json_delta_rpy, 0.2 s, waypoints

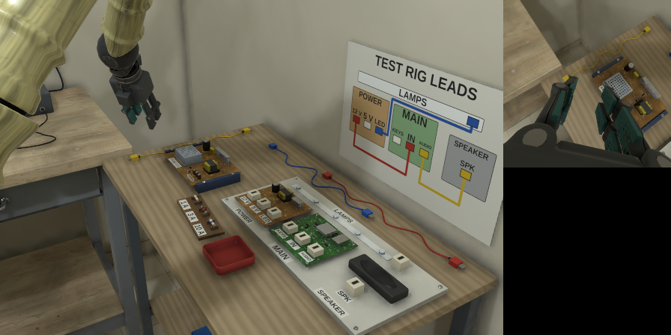R 776 -36 168, 48 14 -86, 6 -99 -13, 42. Base. Camera -208 -727 645, 82 33 -47, 37 -93 -1

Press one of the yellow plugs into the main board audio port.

{"arm": {"position": {"x": 21.5, "y": 18.4, "z": -11.3}, "rotation": {"roll": 6.4, "pitch": 10.2, "yaw": -8.0}}, "base": {"forward": 0.2, "left": 0.0, "turn_left": 0.0}}
